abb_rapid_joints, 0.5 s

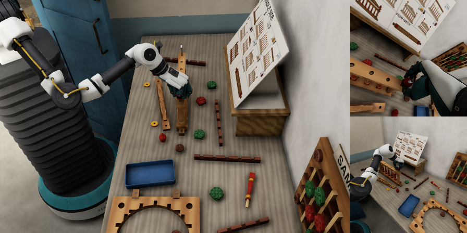R joints 9 47 97 20 -78 48, 460 -540 205, 0 0 -100, 72 -69 0, 22, tips 15 28 125, 24 64 126, 7 65 125, -10 40 62, -21 39 57. Torso joints 448. Base. Camera 13 -1303 1024, 33 60 -73, 84 -54 -6
MoveAbsJ [8.9,47.0,96.9,20.1,-78.5,48.3], vmax, fine, tool0;
g_MoveTo 22.4;
Set_thumb [14.7,27.6,124.6];
Set_index [24.3,64.5,125.7];
Set_middle [6.5,65.5,125.3];
Set_ring [-9.6,40.0,62.5];
Set_little [-20.9,39.4,56.6];
Set_torso [447.9];
Set_base [0.0,0.0,0.0];

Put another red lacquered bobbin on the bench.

MoveAbsJ [11.1,54.2,102.5,27.3,-85.1,50.7], vmax, fine, tool0;
g_MoveTo 7.8;
Set_thumb [15.6,33.4,123.6];
Set_index [23.7,60.6,124.8];
Set_middle [6.5,63.0,124.6];
Set_ring [-10.5,41.6,60.8];
Set_little [-20.9,40.3,54.7];
